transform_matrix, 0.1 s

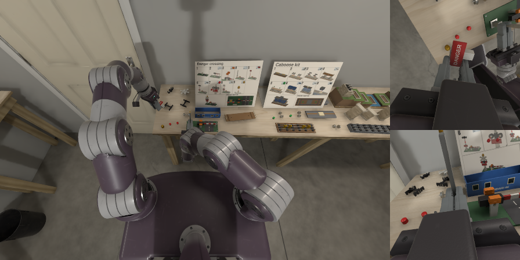R 518 31 62, 100 -4 0, -4 -100 0, 6. L 544 216 180, -1 -24 -97, -55 -81 21, 20. Base. Head 0 60. Camera 8 1 859, 50 0 -87, 0 -100 0
right matrix: 0.005 -0.040 0.999 0.518 -0.004 -0.999 -0.040 0.031 1.000 -0.004 -0.005 0.062; gripper: 0.006
left matrix: 0.837 -0.546 -0.013 0.544 -0.533 -0.811 -0.242 0.216 0.121 0.210 -0.970 0.180; gripper: 0.020
base: 0.000 0.000 0.000
head: 0.001 1.051

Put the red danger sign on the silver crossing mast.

right matrix: 0.008 -0.039 0.999 0.519 -0.005 -0.999 -0.039 0.031 1.000 -0.004 -0.009 0.061; gripper: 0.000
left matrix: 0.838 -0.546 -0.014 0.545 -0.533 -0.811 -0.242 0.216 0.121 0.210 -0.970 0.179; gripper: 0.000
head: 0.003 1.048
